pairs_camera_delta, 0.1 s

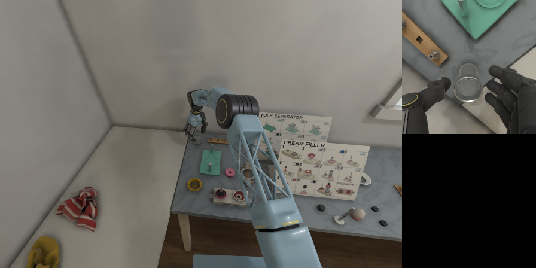R -26 -2 1217, 1 74 67, -80 41 -44, 68, tips 0 -47 176, 30 45 178, 0 45 178, -30 45 178. Base. Camera 1736, 0 -73 -68

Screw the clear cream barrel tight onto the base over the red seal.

position x=+0 y=+0 z=+0 grip=-5 thumb thumb_x=+0 thumb_y=+4 thumb_z=+0 index index_x=+0 index_y=-4 index_z=+0 middle middle_x=+0 middle_y=-3 middle_z=+0 ring ring_x=+0 ring_y=-3 ring_z=+0
